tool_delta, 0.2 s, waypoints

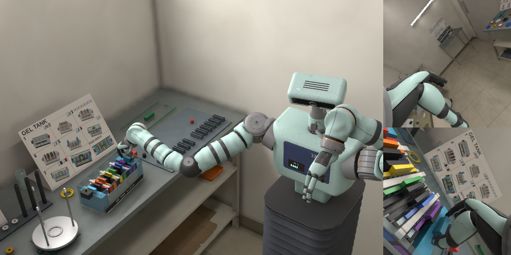R -346 1236 1705, 11 98 18, -86 0 51, 31, tips 13 9 105, 13 69 105, 6 37 56. L 300 852 997, 0 100 0, 62 0 78, 81, tips 13 10 103, 18 -89 104, 3 -90 105. Base. Camera 2203, -2 54 84, 100 4 0

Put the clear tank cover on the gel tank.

R500500500500500500499t500500500i500501500m500500505 L500500500500500500500 B500501500
